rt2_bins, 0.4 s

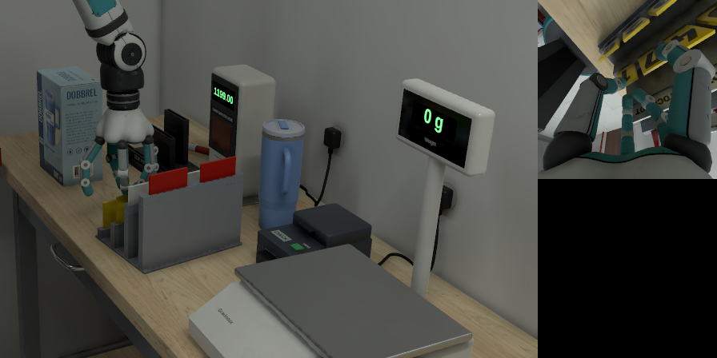R 453 -49 130, 1 -9 -100, 12 -99 9, 17, tips 0 -16 146, 67 -22 147, 10 14 147, -9 13 146, -67 -22 147. Camera -186 -1474 791, 52 77 -38, 84 -53 6

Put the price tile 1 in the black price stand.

0 128 128 110 128 128 128 228 128 128 128 128 128 128 128 128 128 128 128 128 128 128 128
